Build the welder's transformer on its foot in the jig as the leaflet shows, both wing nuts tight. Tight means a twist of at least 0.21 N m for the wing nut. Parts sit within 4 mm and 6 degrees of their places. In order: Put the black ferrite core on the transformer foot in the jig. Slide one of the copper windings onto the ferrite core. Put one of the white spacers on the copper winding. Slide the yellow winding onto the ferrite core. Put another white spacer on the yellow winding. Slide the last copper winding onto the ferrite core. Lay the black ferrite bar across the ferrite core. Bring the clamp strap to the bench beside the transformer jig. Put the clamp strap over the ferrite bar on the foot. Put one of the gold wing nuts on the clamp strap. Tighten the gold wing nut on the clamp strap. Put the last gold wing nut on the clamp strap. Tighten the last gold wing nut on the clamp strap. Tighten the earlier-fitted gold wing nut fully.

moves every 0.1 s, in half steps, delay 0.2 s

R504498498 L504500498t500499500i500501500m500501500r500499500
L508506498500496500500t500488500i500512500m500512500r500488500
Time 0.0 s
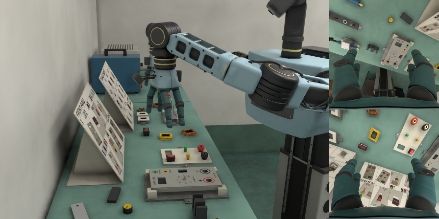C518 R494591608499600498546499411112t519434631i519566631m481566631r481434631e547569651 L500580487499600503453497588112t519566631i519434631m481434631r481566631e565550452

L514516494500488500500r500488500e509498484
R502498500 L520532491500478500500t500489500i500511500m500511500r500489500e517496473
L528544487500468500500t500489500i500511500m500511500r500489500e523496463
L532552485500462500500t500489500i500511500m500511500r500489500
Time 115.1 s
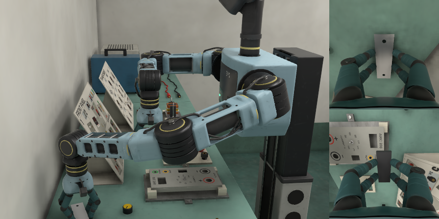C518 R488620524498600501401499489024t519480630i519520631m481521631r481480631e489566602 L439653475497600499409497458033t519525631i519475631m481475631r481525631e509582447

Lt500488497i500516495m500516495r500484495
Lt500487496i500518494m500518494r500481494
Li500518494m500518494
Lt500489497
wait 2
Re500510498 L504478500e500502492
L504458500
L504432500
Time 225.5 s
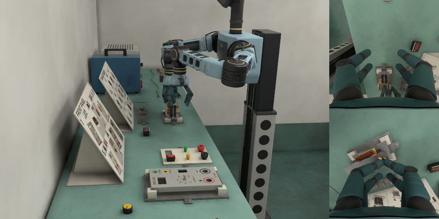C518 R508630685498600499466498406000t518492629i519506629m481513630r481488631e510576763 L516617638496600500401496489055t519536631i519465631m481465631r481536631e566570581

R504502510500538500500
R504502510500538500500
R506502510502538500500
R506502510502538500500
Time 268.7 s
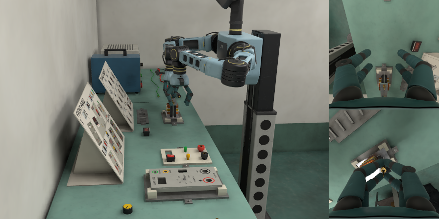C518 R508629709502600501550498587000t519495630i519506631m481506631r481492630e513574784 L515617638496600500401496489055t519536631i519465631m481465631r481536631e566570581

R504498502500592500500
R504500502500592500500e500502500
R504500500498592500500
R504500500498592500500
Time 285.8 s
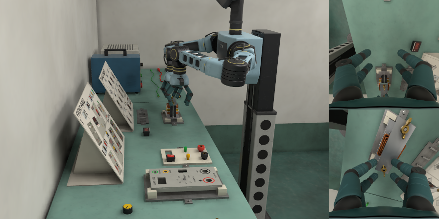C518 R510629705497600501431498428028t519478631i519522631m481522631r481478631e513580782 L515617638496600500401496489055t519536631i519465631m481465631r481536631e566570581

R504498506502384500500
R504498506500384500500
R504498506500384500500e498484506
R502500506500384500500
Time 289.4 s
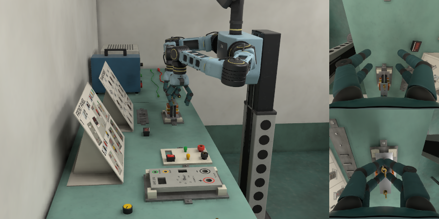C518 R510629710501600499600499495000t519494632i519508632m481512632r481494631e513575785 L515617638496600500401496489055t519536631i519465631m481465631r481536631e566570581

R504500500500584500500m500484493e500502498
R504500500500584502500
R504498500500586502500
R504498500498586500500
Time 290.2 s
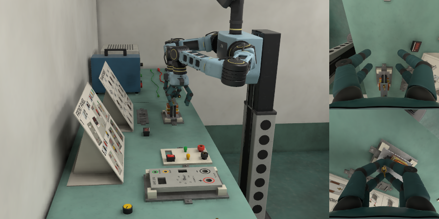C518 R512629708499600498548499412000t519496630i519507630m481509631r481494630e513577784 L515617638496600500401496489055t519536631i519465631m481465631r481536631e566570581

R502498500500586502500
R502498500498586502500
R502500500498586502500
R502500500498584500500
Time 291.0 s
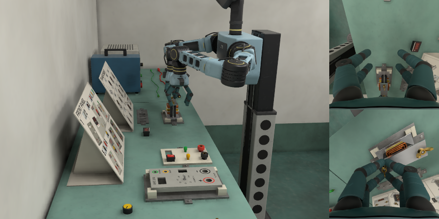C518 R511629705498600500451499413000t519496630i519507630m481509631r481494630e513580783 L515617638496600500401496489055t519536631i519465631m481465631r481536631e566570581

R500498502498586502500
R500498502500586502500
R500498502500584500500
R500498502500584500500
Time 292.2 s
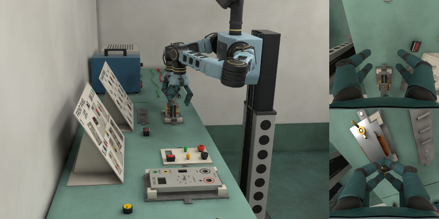C518 R507629705499600502410498544000t519496630i519507630m481508631r481494630e514584782 L515617638496600500401496489055t519536631i519465631m481465631r481536631e566570581

R502498504500584502500
R502498504500584502500e502506500
R502498504500582502500
R502498504500568500500
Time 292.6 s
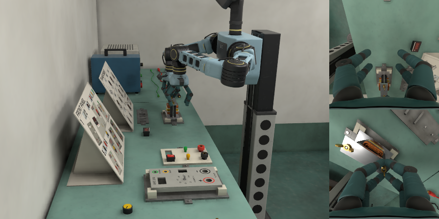C518 R507629706500600503443498582000t519496630i519507630m481508631r481494630e514586782 L515617638496600500401497489055t519536631i519465631m481465631r481536631e566570581

R502498502500550500500
R502498502500530500500
hold
hold
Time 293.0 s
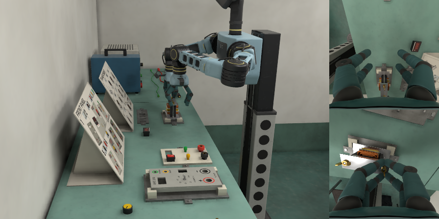C518 R507629707501600502474498597000t519496630i519507630m481508631r481494630e515587782 L515617638496600500401496489055t519536631i519465631m481465631r481536631e566570581

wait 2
Rt500505498i500491496m500489495r500508496
Rt500494500i500502499m500500498r500497499
Rt500484501i500514501m500513500r500485501
Rt500480501i500519501m500517500r500481501
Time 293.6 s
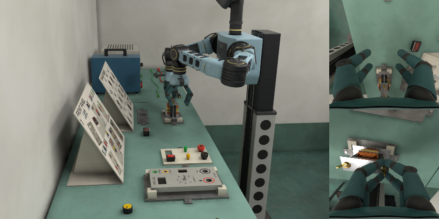C518 R507629707501600502475498597000t519494631i519507630m481509631r481493630e515587782 L515617638496600500401496489055t519536631i519465631m481465631r481536631e566570581

Rt500484500i500516501m500516500r500484501
Rm500509500
hold
Rm500501500
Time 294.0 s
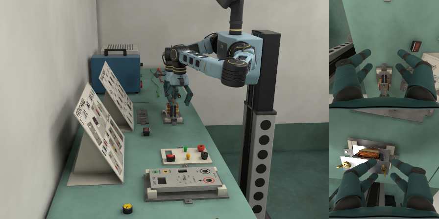C518 R507629707501600502475498597034t519475631i519525631m481525631r481475631e515587782 L515617638496600500401496489055t519536631i519465631m481465631r481536631e566570581

R502498500500476500500
R504498500500436500500
R504498500500398500500
R504500500500380500500e496480504
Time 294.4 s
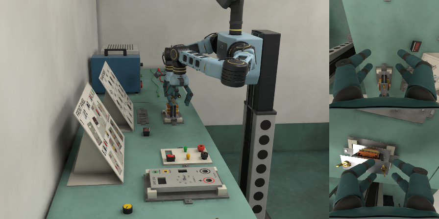C518 R507629707501600503462498592036t519474631i519526631m481526631r481474631e514586782 L515617638496600500401496489055t519536631i519465631m481465631r481536631e566570581

R504500500500372500500
R504500500500372500500
R504500502500370498500
R504498502500370498500
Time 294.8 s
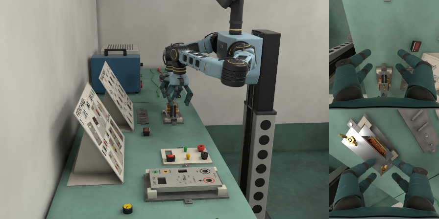C518 R507629706499600503410498543036t519474631i519526631m481526631r481474631e514583782 L515617638496600500401496489055t519536631i519465631m481465631r481536631e566570581

R504498502500370498500
R504498502500372500500
R504500504500372500500e496482502
R504500504500372500500
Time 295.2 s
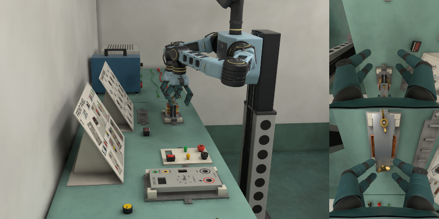C518 R509629705498600501409498459036t519474631i519526631m481526631r481474631e513582782 L515617638496600500401496489055t519536631i519465631m481465631r481536631e566570581

R502498504502370500500
R502498502502370500500
R502498502502370500500
R502500504500370500500
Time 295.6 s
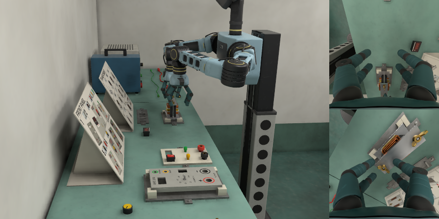C518 R510629706497600500454499411036t519474631i519526631m481526631r481474631e513579783 L515617638496600500401496489055t519536631i519465631m481465631r481536631e566570581

R502500504500370498500e498486502
R502500504502372500500
R502498502502372500500
R500498502500370500500
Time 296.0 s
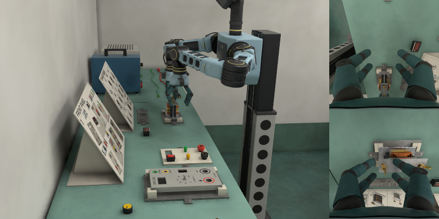C518 R511630707498600499529499404036t519474631i519526631m481526631r481474631e513577783 L515617638496600500401496489055t519536631i519465631m481465631r481536631e566571581

R500498502500370500500
R502500502502370500500e498488500
R502500502502372500500
R502500500502370500500
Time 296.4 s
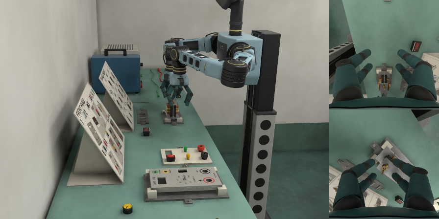C518 R510629708499600498587500451036t519474631i519526631m481526631r481474631e512576784 L515617638496600500401496489055t519536631i519465631m481465631r481536631e566571581

R502498500500370500500
R502498502500370500500
R502500502500372500500e500488500
R502500502502372500500
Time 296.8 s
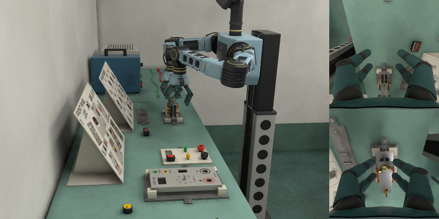C518 R509629708501600499596499526036t519474631i519526631m481526631r481474631e512574784 L515617638496600500401496489055t519536631i519465631m481465631r481536631e566571581

R506500498502386500500
R514500494500410500500
R520500493500434500500
R524500493500448500500
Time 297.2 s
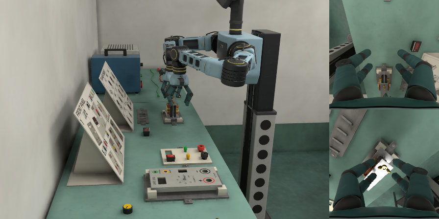C518 R509629708502600501558499581036t519474631i519526631m481526631r481474631e512573783 L515617638496600500401496489055t519536631i519465631m481465631r481536631e566570581

R522500495500462500500
R516500499500478500500
hold
hold
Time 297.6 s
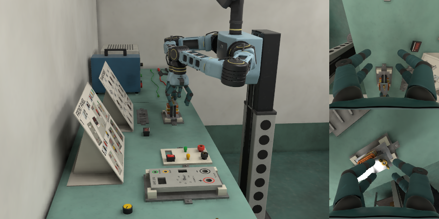C518 R512630707501600501535498594036t519474631i519526631m481526631r481474631e512573782 L515617638496600500401496489055t519536631i519465631m481465631r481536631e566570581

hold
Rt500505500i500494500m500494500r500506500
R502500502t500503500i500496499m500497499r500504499
Rt500509498i500485496m500485496r500515496
Rt500504500i500495500m500495500r500505500
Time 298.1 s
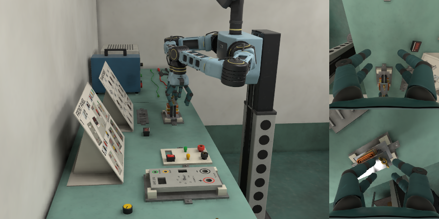C518 R512630707501600501535498594029t519477631i519522631m481522631r481478631e512573782 L515617638496600500401496489055t519536631i519465631m481465631r481536631e566570581

Rt500503501i500497501r500503501
Rt500502501i500499502m500499502r500501502
Rt500504501
Rt500509497i500487495m500487495r500513495
Rt500505500i500496500m500488495r500512495
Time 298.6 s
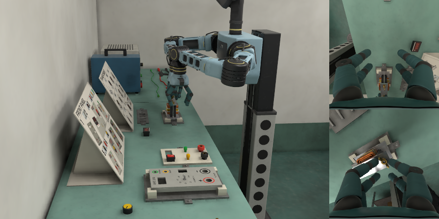C518 R512630707501600501535498594017t519483631i519516631m481516631r481484631e512573782 L515617638496600500401496489055t519536631i519465631m481465631r481536631e566570581

Rm500491496
Rt500501502i500502502
Rt499501501i500502502
hold
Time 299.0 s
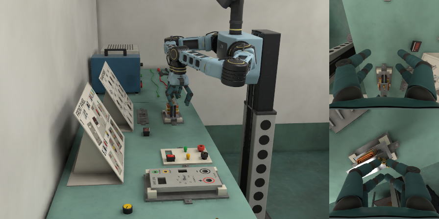C518 R512630707501600501535498594010t519487632i519513632m481507627r481493627e512573782 L515617638496600500401496489055t519536631i519465631m481465631r481536631e566570581

Rt499502500i500500501
Rt500502499i500499500
R504500502t501502498i500498499
Rt501501497i500497498
Rt501501497i500498498
Rt501500498i500499498
Ri500498498
Rt500500502
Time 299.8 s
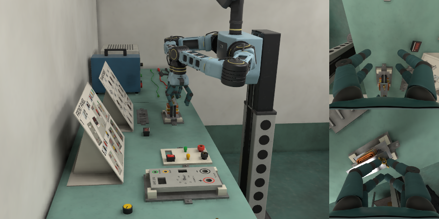C518 R513630707501600501535498594009t519487629i519513631m481507627r481493627e512573782 L515617638496600500401496489055t519536631i519465631m481465631r481536631e566570581

Rt499500504i500497499
R500500502500502500500t498503503
R500500500500516500500t497502503i500498501
R500500496498532500500t497503501
R498500496498544500500t499503498i500498501
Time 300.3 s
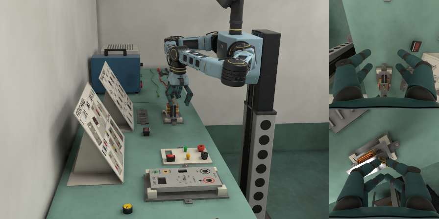C518 R512630706501600501537498593008t518487633i519512630m481507627r481493627e512573781 L515617638496600500401496489055t519536631i519465631m481465631r481536631e566570581

R498500496500548500500t501501496i500498501
R498502496500550500500t503495497
R498502494500550500500
R496500494498550500500e498498494
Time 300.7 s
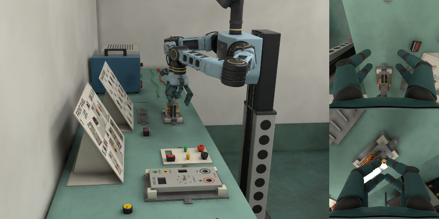C518 R512630706502600500564499577011t518485631i519512632m481507627r481493627e511573780 L515617638496600500401496489055t519536631i519465631m481465631r481536631e566570581

R496500494498550500500t500505500i500500498
R494500496500550500500t500509500i500503499
R494500496500550500500t499510501i500504499
R496498498500548502500t499512499i500502498
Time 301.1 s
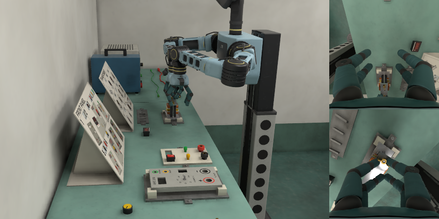C518 R512630705502600500582499558011t519486631i519514632m481507627r481493627e511573780 L515617638496600500401496489055t519536631i519465631m481465631r481536631e566570581

R498498500500548502500t499509498i500499498
R498498500500548500500t500506496i500495498
R498500500500548500500
R500498502498540500500
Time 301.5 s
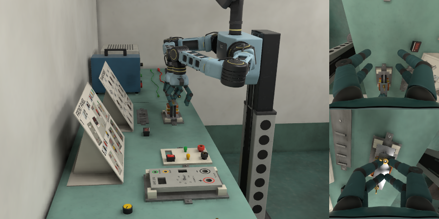C518 R510630704501600499595499532009t518491632i519516631m481507627r481493627e511574779 L515617638497600500401497489055t519536631i519465631m481465631r481536631e566570581

R500498502498530500500
R502498502500520500500
R502498502500516500500
R502498502500516500500
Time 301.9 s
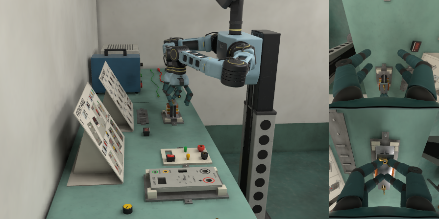C518 R510630704501600499599499511008t518491631i519515630m481507627r481493627e511575779 L515617638496600500401496489055t519536631i519465631m481465631r481536631e567570581

R502500502500516500500
R502500502500516500500
R502498502500516500500
R502498502500516500500
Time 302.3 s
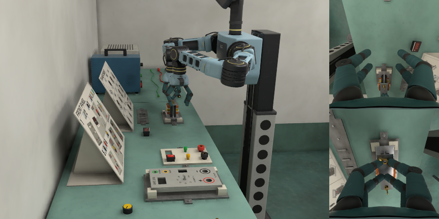C518 R510630704501600499600499503008t518491631i519515630m481507627r481493627e511575779 L515617638496600500401497489055t519536631i519465631m481465631r481536631e567570581

R502500502500516500500
R502500502500516500500
R502498502500518500500
R500498502500528500500
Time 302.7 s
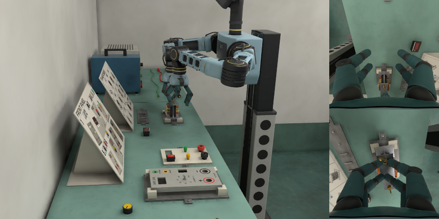C518 R509630704500600499600499493008t518491631i519515630m481507627r481493627e511575779 L515617638496600500401497489055t519536631i519465631m481465631r481536631e567570581

R498500502500538500500
R498500504500546500500
R496500504500548500500e500498502
R496500504500550500500
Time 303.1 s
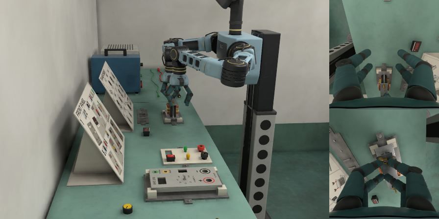C518 R508630704500600499595500470008t518491631i519515630m481507627r481493627e511576779 L515617638496600500401497489055t519536631i519465631m481465631r481536631e566570581

R496500504498550500500
R496498504498550502500
R496498504498550502500
R498498506500550500500
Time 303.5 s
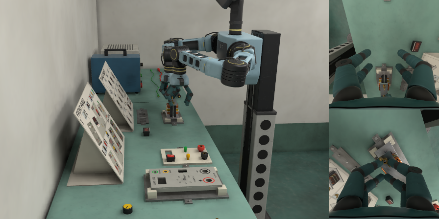C518 R507630704499600498582500443008t518491631i519515631m481507627r481493627e511576780 L515617638496600500401496489055t519536631i519465631m481465631r481536631e566570581

R498500506500550500500
R498500506500550500500
R498500506500550500500
R498500506500550500500
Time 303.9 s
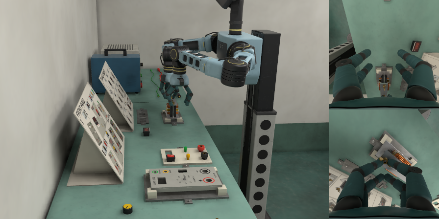C518 R507630705499600499565500424008t518491631i519515631m481507627r481493627e512577780 L515617638496600500401496489055t519536631i519465631m481465631r481536631e566570581

R498500506500548500500
R500500506498538500500
R500500504498528500500
R500500502498522500500
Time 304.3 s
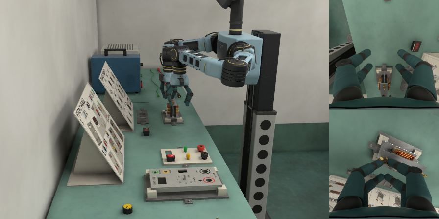C518 R506630705499600499542500409008t518491631i519515631m481507627r481493627e512577781 L515617638496600500401496489055t519536631i519465631m481465631r481536631e566570581

R502500502500518500500
R502500502500516502500
R502500502500516502500
R500500502500516500500
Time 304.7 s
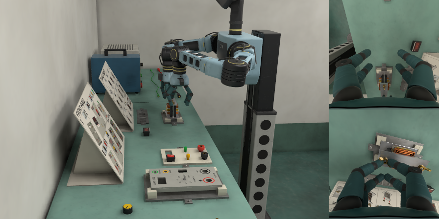C518 R506630706498600499531499405008t518491631i519515631m481507627r481493627e512578782 L515617638496600500401496489055t519536631i519465631m481465631r481536631e566570581

R500500502500516500500
R500500502500516500500e500494502
R502500502500516500500
R502500502500516500500
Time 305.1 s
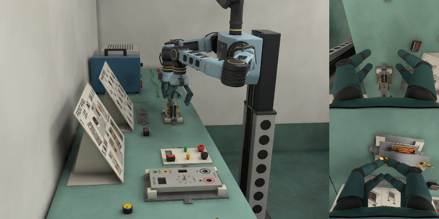C518 R506630706498600499520500402008t518491631i519515631m481507627r481493627e512578782 L516617638496600500401496489055t519536631i519465631m481465631r481536631e566570581

R502500502498518502500
R500500504498528502500
R500500506498536502500
R502500506500536500500
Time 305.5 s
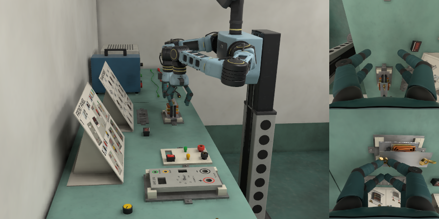C518 R506630707498600499510499400008t518491631i519515631m481507627r481493627e513577783 L515617638496600500401496489055t519536631i519465631m481465631r481536631e566570581

R502500504500528500500
R502500502500520500500
R502500502500518500500
R502500502500516500500
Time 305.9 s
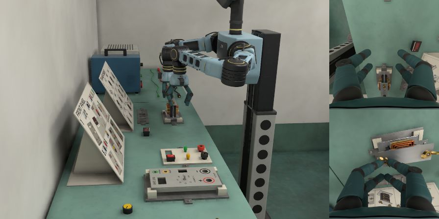C518 R506630707498600500492499400007t518491630i519515631m481507627r481493627e513578783 L515617638496600500401496489055t519536631i519465631m481465631r481536631e566570581

R502500502500518502500
R502500504500528502500
R502500506498538502500
R502500506498546500500
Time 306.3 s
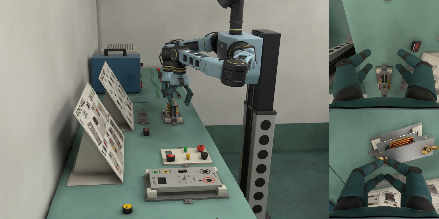C518 R506630708498600500480500402007t518492630i519515631m481507627r481493627e513578784 L515617638496600500401496489055t519536631i519465631m481465631r481536631e566570581

R504500506498546500500
R502500506500534500500
hold
hold
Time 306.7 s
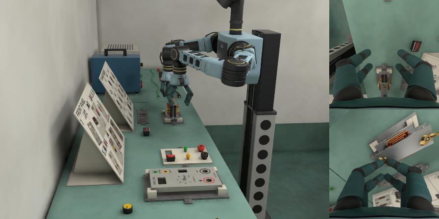C518 R506630708498600500456499410006t518493630i519515631m481507627r481493627e514579785 L516617638496600500401496489055t519536631i519465631m481465631r481536631e566570581

hold
hold
Rt500485502i500498501m500508504r500491504
Ri500497502
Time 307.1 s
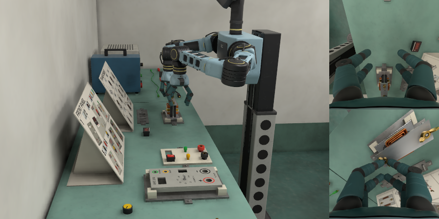C518 R506630708498600500454499411005t518493630i519515631m481507627r481493627e514579785 L516617638496600500401496489055t519536631i519465631m481465631r481536631e566570581

Rt500484502i500495501
Rt500481503
Rt500493501i500497499
Rt500503500i500498498m500501500
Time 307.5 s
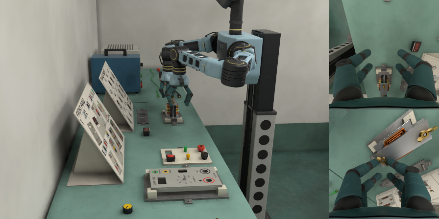C518 R506630708498600500454499411021t518476632i519513633m481514631r481485631e514580785 L515617638496600500401497489055t519536631i519465631m481465631r481536631e566570581

Rt500508500i500501499
Rt500507500i500503499
R502500502i500503499
Rt500502499i500502498
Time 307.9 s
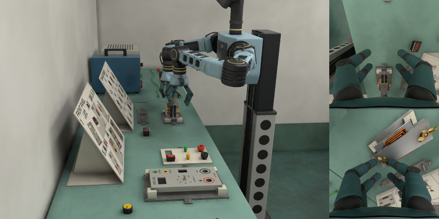C518 R506630708498600500454499411019t518480632i519515632m481515631r481485631e514580785 L515617638496600500401496489055t519536631i519465631m481465631r481536631e566570581

Ri500499498
Ri500497499
Ri500497500
Ri500495501
Rt501506500i500495501
Ri500495501
Ri500494501
